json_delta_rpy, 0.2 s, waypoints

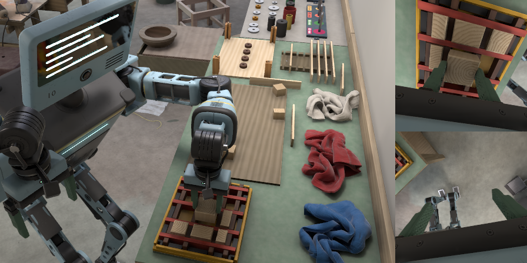R 414 -278 272, 0 0 -100, 0 -100 0, 110. L 570 62 88, 0 0 -100, -92 -39 0, 52. Base. Camera 999 -546 930, -47 62 -62, 80 60 -1

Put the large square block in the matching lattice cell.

{"right": {"position": {"x": -0.1, "y": 0.0, "z": 0.0}}, "left": {"position": {"x": 0.0, "y": 0.0, "z": -4.0}, "grip": 0.39}, "base": {"forward": 0.2, "left": -0.5, "turn_left": 0.0}}
